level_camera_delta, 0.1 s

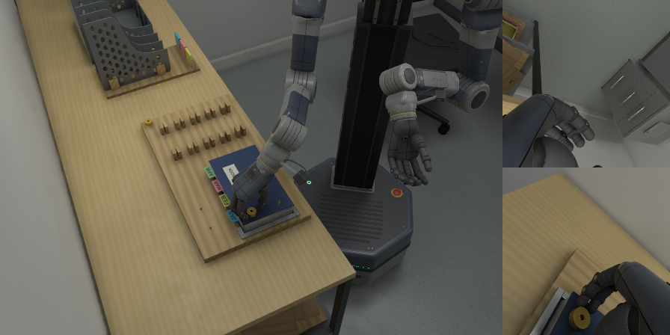R -34 1001 733, 0 100 1, -88 0 -47, 29, tips 15 25 124, 24 69 125, 6 69 125, -10 41 57, -22 42 51. L 371 863 724, 16 -2 -99, 6 -100 3, 30, tips 15 -24 124, 21 -69 126, 4 -69 125, -13 -70 122, -28 -72 109. Base. Camera 1843, -3 75 66, 100 3 0

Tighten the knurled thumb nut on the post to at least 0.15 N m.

R499500499500447500502t500499500i500501500m500501500r500499506l500499504 L500500499500500500501t500500500i500500500m500500500r500500500l500500500 B500500500
